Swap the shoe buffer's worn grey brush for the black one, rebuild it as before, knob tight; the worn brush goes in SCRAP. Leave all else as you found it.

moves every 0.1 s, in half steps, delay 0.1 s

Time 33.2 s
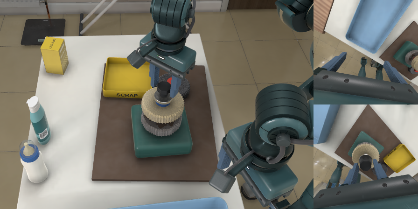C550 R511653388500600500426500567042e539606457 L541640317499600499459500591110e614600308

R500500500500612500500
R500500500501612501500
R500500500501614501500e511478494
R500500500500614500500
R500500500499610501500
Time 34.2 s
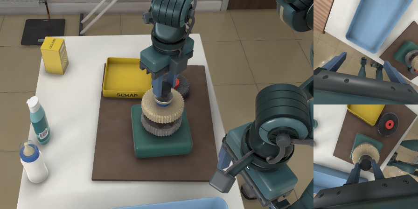C550 R511653388500600500577500564033e543599456 L540640317499600499459500591110e614600308

R500500500501444499500
R500500500501420499500
R500500500500404500500
R500500500501396499500
R500500500501396499500e494510500
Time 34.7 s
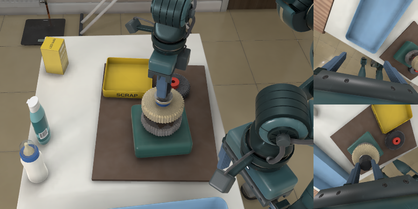C550 R511653388500600500524500597032e541602457 L540640317499600499459500591110e614600308

R500500500501396499500
R500500500501396499500
R500500500501396499500
R500502500501396499500
R500502500500396500500
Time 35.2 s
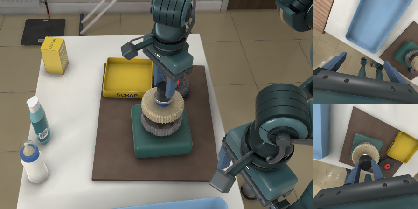C550 R511653388500600500434500575032e539605457 L540640317499600499459500591110e614600308

R500502500500396500500
R500502500501394499500
R500502500501394499500e497508497
R500500500500396497500
R500500500500396497500
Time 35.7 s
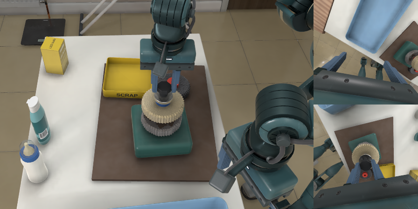C550 R511653388500600500401500489032e538609457 L541640317499600499459500591110e614600308

R500502500500396500500
R500502500500396500500
R500500500500396500500
R500500500499396499500
R500500500499396499500
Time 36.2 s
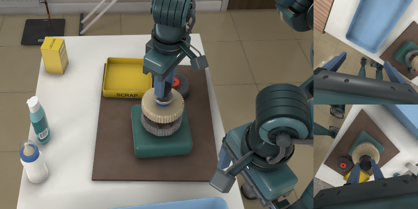C550 R511653388500600500451500413032e537612457 L540640317499600499459500591110e614600308

R500498500501394499500e500504497
R500498500501394499500
R500496500500398500500
R500498500499412499500
R500498500500428500500
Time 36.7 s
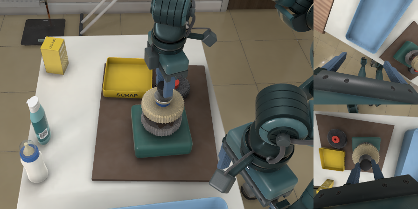C550 R511652388500600500542500409032e536614457 L540640317499600499459500591110e614600308

R500498500500458500500
hold
hold
hold
R500498500
R500496500
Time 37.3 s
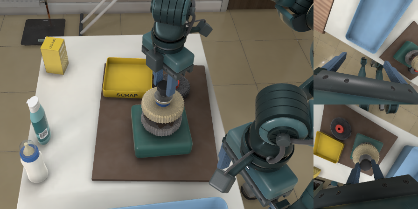C550 R511652388500600500563500423032e536615457 L540640317499600499459500591110e614600308

hold
hold
hold
R501480501500506500500
R506462503501512499500
R516456512500522500500
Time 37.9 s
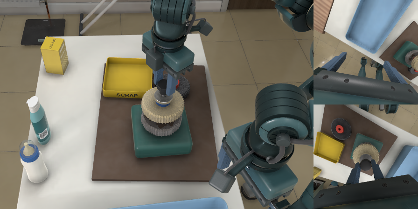C550 R511650388500600500562500422032e536614456 L540640317499600499459500591110e614600308

R527462521500532500500e510466527
R536474529500538500500e513460541
R543484533500538500500e511470546
R546492536500536500500
R545496537500536500500
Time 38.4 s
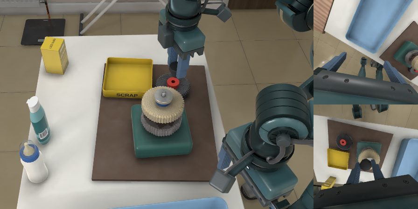C550 R518642394500600500538500407032e539606464 L541640317499600499459500591110e614600308

R543498536500538500500
R544500535501538499500
R544500535501536499500
R544504535500536500500
R537518530500536500500
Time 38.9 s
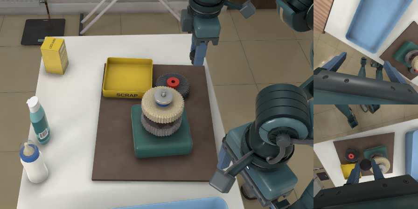C550 R530642404500600500505500400032e540604476 L540640317499600499459500591110e614600308

R530536523501538499500e506502531
R522548518501538499500
R516552512500536500500
R511556508500536500500
R509558506500536500500
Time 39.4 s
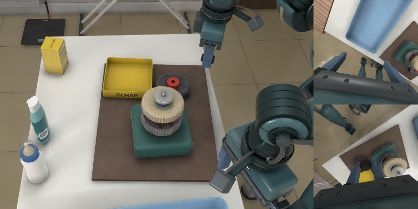C550 R538651410500600500471500404032e542606484 L541640317499600499459500591110e614600308

R506558506500536500500
R504556504500538500500
R504556504500538500500
R503558503500536500500
R503558503500536500500
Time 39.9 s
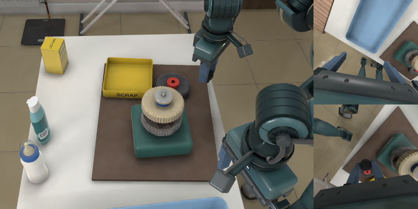C550 R540666411500600501440501420032e540611486 L540640317499600499459500591110e614600308

R501558501499536501500
R501556501499536501500
R501556501500536500500
R501556501501532501500
R500554500501524501500
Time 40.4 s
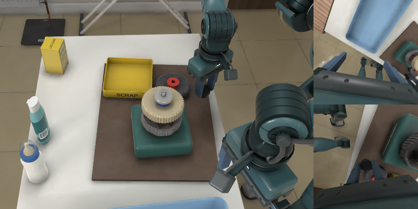C550 R540682412500600500417500444032e538616486 L541640317499600499459500591110e614600308

R500544500500514500500
R500530500
R500518500
R500510500
hold
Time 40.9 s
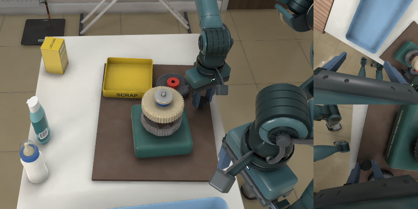C550 R540692412500600500411500454032e536621484 L540640317499600499459500591110e614600308

R500502500
hold
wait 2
R500504500
R500508500
R500510500
